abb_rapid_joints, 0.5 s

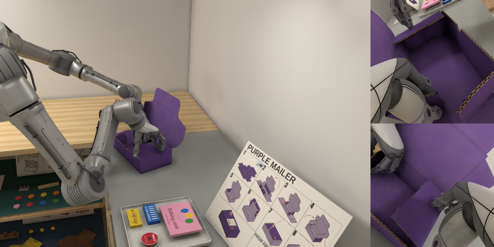R joints 20 22 -42 115 10 -86 42, 556 -101 97, -6 0 -100, 98 21 -6, 104, tips 9 -9 133, 25 111 135, 6 113 135, -11 111 131. L joints 52 37 -70 82 88 -51 -35, 613 109 17, -13 7 -99, -17 98 9, 0, tips 17 -39 134, 25 -52 134, 6 -54 133, -11 -56 130. Torso joints 834. Base. Camera 4 -1250 817, 49 76 -43, 85 -52 3
T_ROB_R: MoveAbsJ [20.3,22.5,-41.9,114.5,10.0,-85.5,41.9], vmax, fine, tool0;
T_ROB_R: g_MoveTo 103.7;
T_ROB_R: Set_thumb [8.9,-8.6,133.4];
T_ROB_R: Set_index [24.6,110.5,135.4];
T_ROB_R: Set_middle [6.1,112.7,135.2];
T_ROB_R: Set_ring [-11.4,111.0,131.4];
T_ROB_L: MoveAbsJ [51.6,37.4,-69.7,82.0,87.8,-50.8,-34.8], vmax, fine, tool0;
T_ROB_L: g_MoveTo 0.0;
T_ROB_L: Set_thumb [16.6,-38.8,133.9];
T_ROB_L: Set_index [24.6,-52.4,134.0];
T_ROB_L: Set_middle [6.2,-53.6,132.6];
T_ROB_L: Set_ring [-10.8,-56.5,129.9];
Set_torso [833.8];
Set_base [0.0,0.0,0.0];

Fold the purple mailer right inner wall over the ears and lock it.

T_ROB_R: MoveAbsJ [13.7,20.6,-43.2,113.5,-4.8,-73.9,47.7], vmax, fine, tool0;
T_ROB_R: g_MoveTo 99.7;
T_ROB_R: Set_thumb [9.1,-8.0,133.5];
T_ROB_R: Set_index [25.7,112.8,133.7];
T_ROB_R: Set_middle [7.4,107.1,135.5];
T_ROB_R: Set_ring [-11.4,111.2,131.4];
T_ROB_L: MoveAbsJ [51.5,36.2,-70.0,79.3,88.9,-51.7,-36.4], vmax, fine, tool0;
T_ROB_L: Set_thumb [17.8,-55.9,128.1];
T_ROB_L: Set_index [23.1,-46.7,131.5];
T_ROB_L: Set_middle [6.2,-53.7,133.2];
T_ROB_L: Set_ring [-10.8,-57.2,129.8];
Set_torso [832.7];
Set_base [-0.1,-0.1,0.0];
